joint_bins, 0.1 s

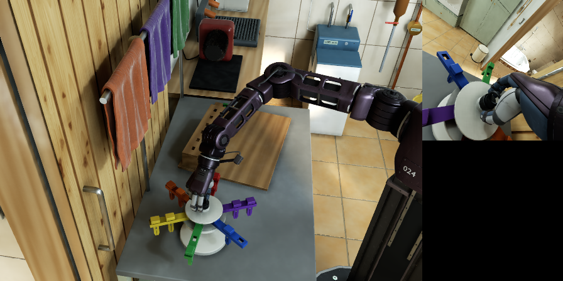R joints 97 74 -117 81 110 -35 -24, 514 -412 155, -1 -1 -100, 94 35 -1, 37, tips 12 15 104, 20 64 105, 5 64 105, -8 33 56, -18 33 50. Torso joints 753. Base. Camera 1052 212 1093, -51 -57 -65, -75 66 2

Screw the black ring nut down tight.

108 119 157 103 142 94 79 100 128 131 127 128 124 128 128 124 128 128 128 128 128 128 128 126 128 128 128
